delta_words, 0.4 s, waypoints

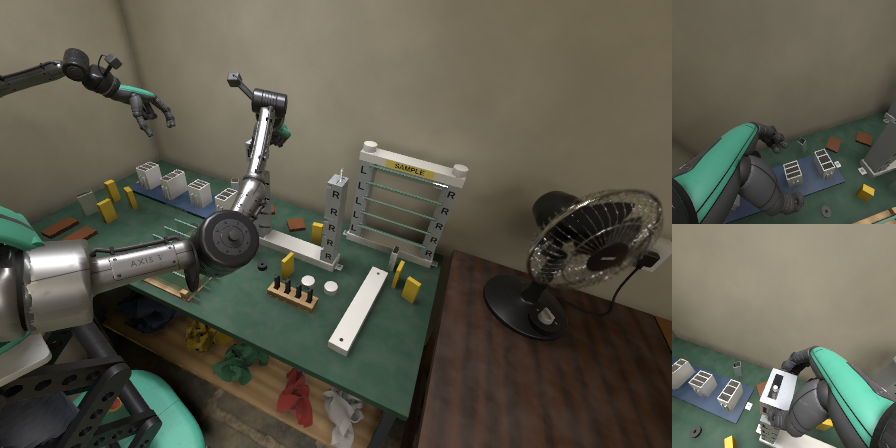R -174 392 819, -44 88 19, 39 0 92, 46, tips 14 16 124, 24 76 125, 6 77 126, -10 43 56, -22 42 51. L -478 403 904, 42 89 -15, -34 0 -94, 65, tips 15 -6 124, 24 -86 125, 6 -87 125, -10 -41 66, -22 -39 59. Base. Camera 721, 6 62 78, 99 -10 0

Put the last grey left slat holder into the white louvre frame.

R down 31 tipaway 0 close 15t503540487i497479495m499479493r500500500l500500500 L right 0 open 1t500500500i500499500m500499500r500500500l501500500 B500500500
